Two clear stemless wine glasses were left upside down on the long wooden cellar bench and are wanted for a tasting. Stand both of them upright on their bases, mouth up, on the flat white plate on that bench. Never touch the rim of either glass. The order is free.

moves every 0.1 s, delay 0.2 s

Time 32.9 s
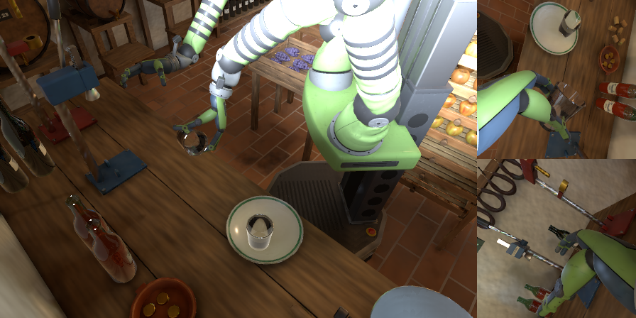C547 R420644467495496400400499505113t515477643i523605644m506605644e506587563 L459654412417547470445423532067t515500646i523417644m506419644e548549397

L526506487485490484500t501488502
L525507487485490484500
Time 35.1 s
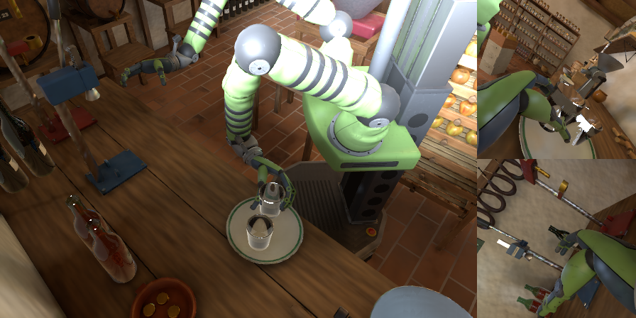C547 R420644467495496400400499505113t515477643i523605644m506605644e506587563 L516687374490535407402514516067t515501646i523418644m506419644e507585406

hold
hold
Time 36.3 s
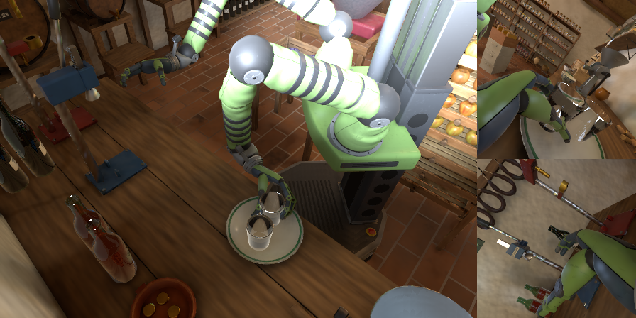C547 R420644467495496400400499505113t515477643i523605644m506605644e506587563 L516693372491536407402514515067t515501646i523418644m506419644e504590405

L501499500
L501497500
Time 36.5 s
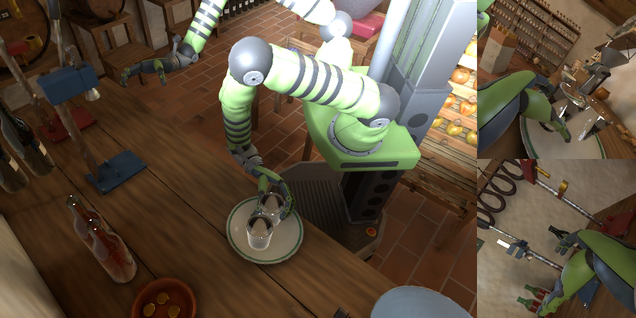C547 R420644467495496400400499505113t515477643i523605644m506605644e506587563 L516693372491536407402514515067t516501646i523418644m506420644e504591405

Lt497488501i499512498m500505499
hold
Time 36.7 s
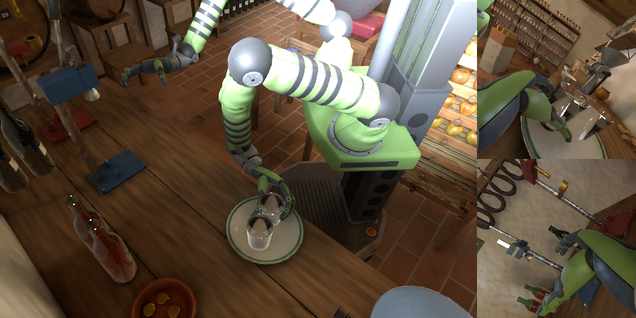C547 R420644468495496400400499505113t515477643i523605644m506605644e506587563 L516694372491536407402514515066t517501646i523418644m506420644e503591405

hold
hold
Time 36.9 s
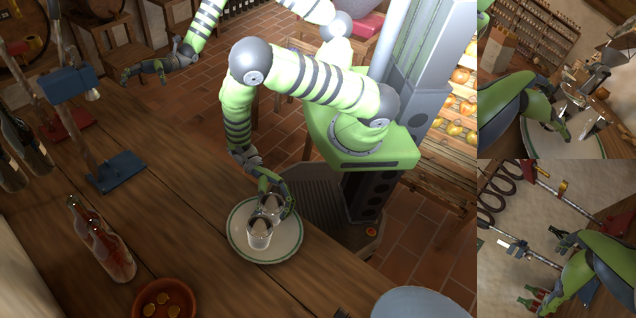C547 R420644467495496400400499505113t515477643i523605644m506605644e506587563 L516693372491536407402514515067t515501646i523418644m506420644e504590405

Lt501493501i500507499m500503499
Lt500499500i500501500m500501500
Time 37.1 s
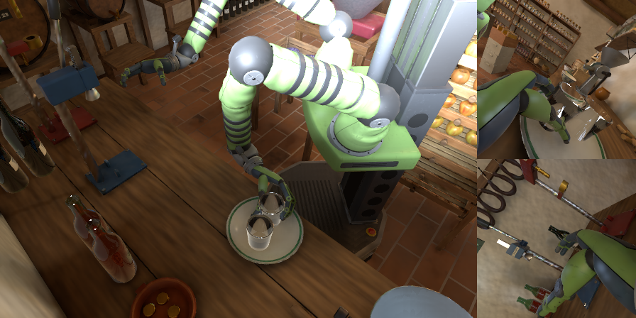C547 R420644467495496400400499505113t515477643i523605644m506605644e506587563 L516693372491536407402514515068t514502645i523418644m506419644e504590405

Lt500501500i500499500m500499500
Lt500501500i500499500m500499500
Lt501502500i500498500m500498500
Lt501502500i500498500m500498500
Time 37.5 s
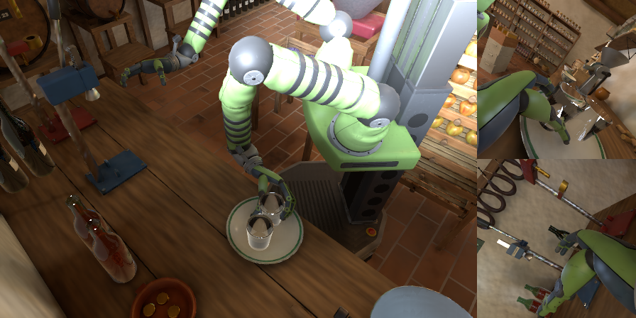C547 R420644467495496400400499505113t515477643i523605644m506605644e506587563 L516693372490536407402514516071t513504644i523416644m506417644e504590405

Lt501508499i500491500m500490500
Lt501509501i500490499m500488499
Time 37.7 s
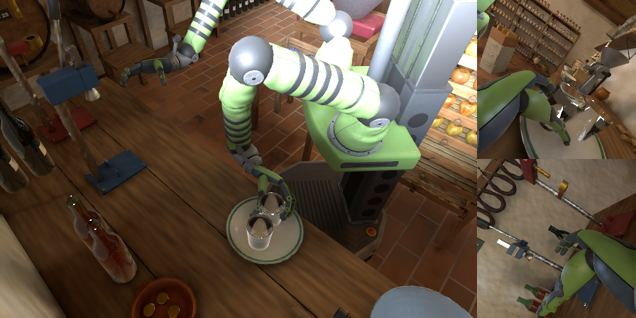C547 R420644467495496400400499505113t515477643i523605644m506605644e506587563 L516693372490536407402514516073t514505644i523415644m506416644e504590405

Lm500491499
hold
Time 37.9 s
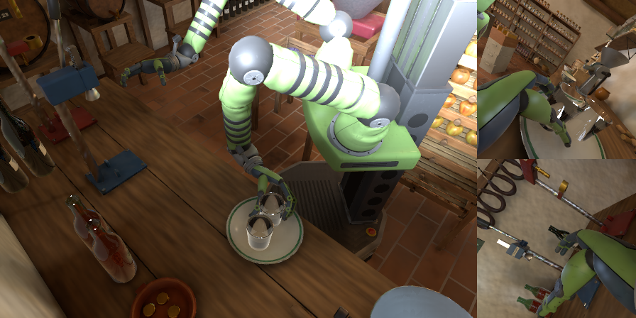C547 R420644467495496400400499505113t515477643i523605644m506605644e506587563 L516693372490536407402514516082t514509644i523410644m506411645e504590405

L501499502
L503498505
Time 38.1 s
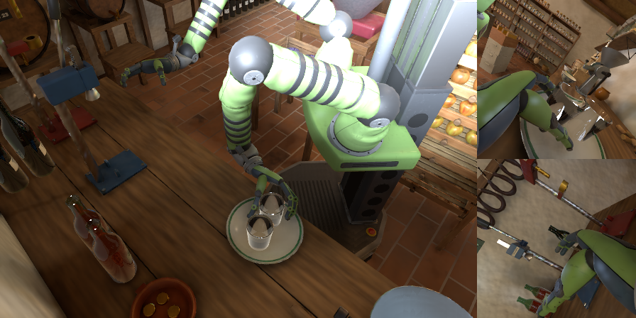C547 R420644467495496400400499505113t515477643i523605644m506605644e506587563 L516693372490536407402514516092t515513645i523405644m506405644e504590405

L506494510
L510490517
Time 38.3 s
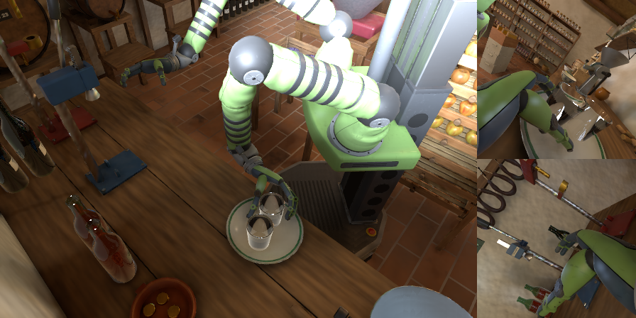C547 R420644467495496400400499505113t515477643i523605644m506605644e506587563 L516693372490536407402514516093t515514645i523405643m506405644e504590405

L514483525
L518477533
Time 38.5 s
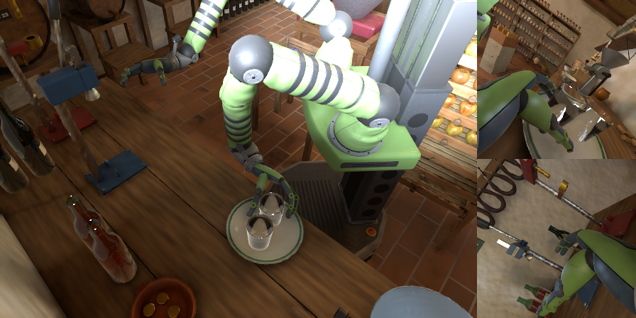C547 R420644467495496400400499505113t515477643i523605644m506605644e506587563 L517692374490536407402514516094t515514645i523405643m506405644e504590406

L520470538
L521464539
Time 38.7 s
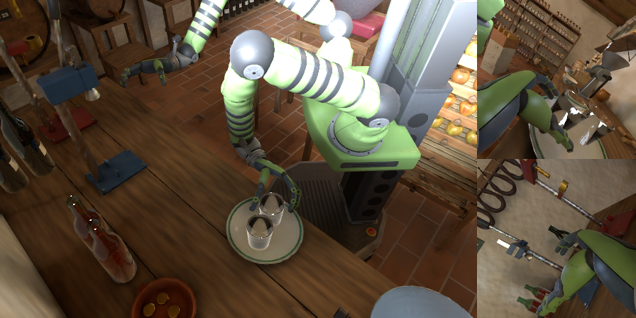C547 R420644467495496400400499505113t515477643i523605644m506605644e506587563 L519690378490536407402514516094t515514645i523405643m506405644e505588408

L521462537
L519463533e518473512
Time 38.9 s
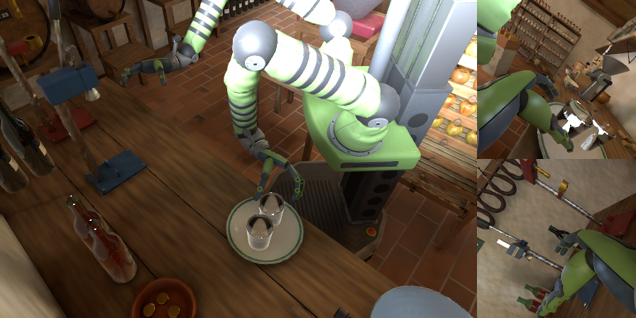C547 R420644467495496400400499505113t515477643i523605644m506605644e506587563 L522685385490536407402514516094t515514645i523405643m506405644e506584411

L516470527e515479509
L512478520e511485506
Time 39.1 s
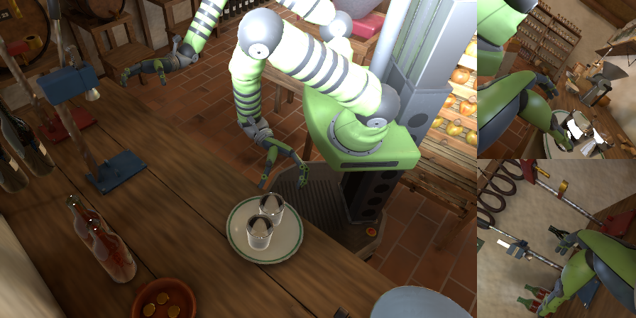C547 R420644467495496400400499505113t515477643i523605644m506605644e506587563 L525679391490536407402514516094t515514645i523405643m506405644e509579414

L508486513e506491505
hold
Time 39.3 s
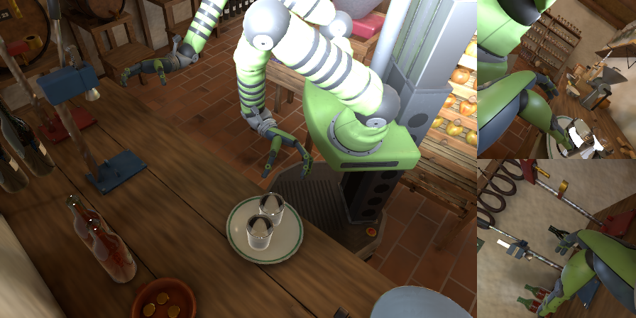C547 R420644468495496400400499505113t515477643i523605644m506605644e506587563 L528674395490536407402514516094t515514645i523405643m506405644e512575416

L502497503
hold
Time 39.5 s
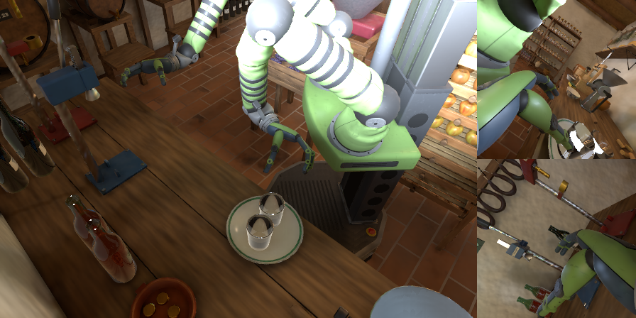C547 R420644468495496400400499505113t515477643i523605644m506605644e506587563 L529671397490536407402514516094t515514645i523405643m506405644e514573417

hold
hold
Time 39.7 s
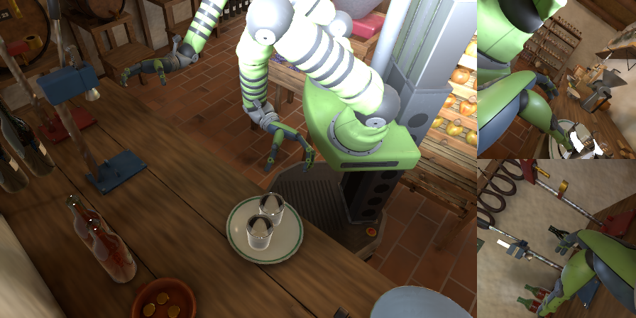C547 R420644467495496400400499505113t515477643i523605644m506605644e506587563 L529671398490536407402514516094t515514645i523405643m506405644e514573417

hold
hold
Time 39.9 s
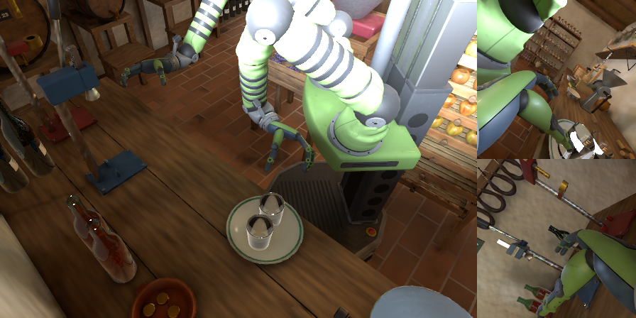C547 R420644468495496400400499505113t515477643i523605644m506605644e506587563 L529671398490536407402514516094t515514645i523405643m506405644e514573417

hold
hold
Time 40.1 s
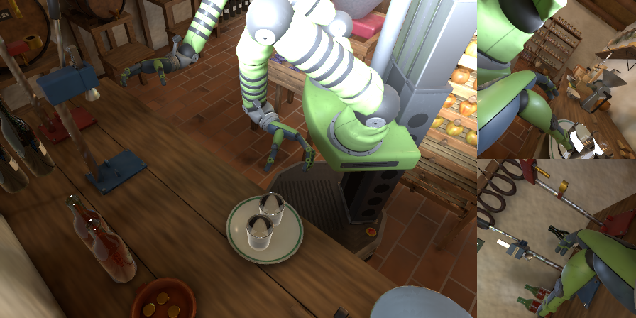C547 R420644468495496400400499505113t515477643i523605644m506605644e506587563 L529671398490536407402514516094t515514645i523405643m506405644e514573417

hold
hold
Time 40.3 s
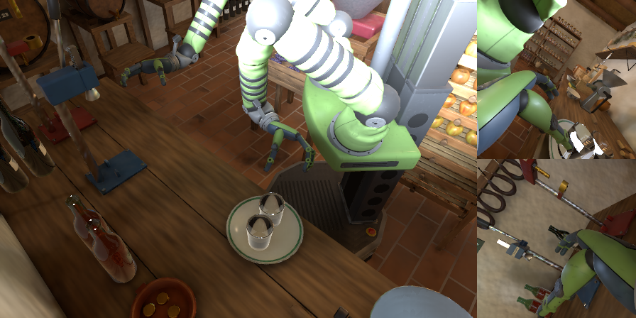C547 R420644468495496400400499505113t515477643i523605644m506605644e506587563 L529671398490536407402514516094t515514645i523405643m506405644e514573417

hold
hold
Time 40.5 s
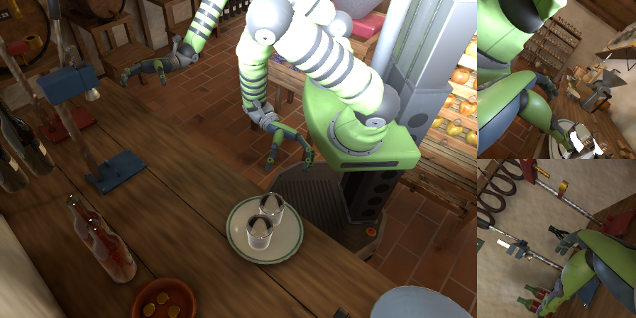C547 R420644468495496400400499505113t515477643i523605644m506605644e506587563 L529671398490536407402514516094t515514645i523405643m506405644e514573417

done
